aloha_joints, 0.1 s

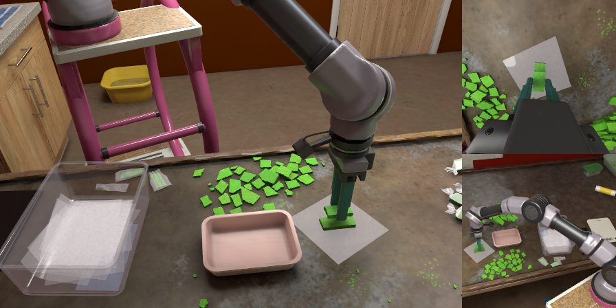R joints -20 74 14 54 -33 62 -55, 907 232 46, 0 0 -100, 95 -31 0, 26. Camera 1319 -142 584, -74 29 -61, 40 92 -4
[-0.341, 1.300, 0.240, 0.937, -0.581, 1.086, -0.968, 0.32]

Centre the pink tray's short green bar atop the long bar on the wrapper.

[-0.343, 1.311, 0.240, 0.930, -0.581, 1.081, -0.966, 0.26]
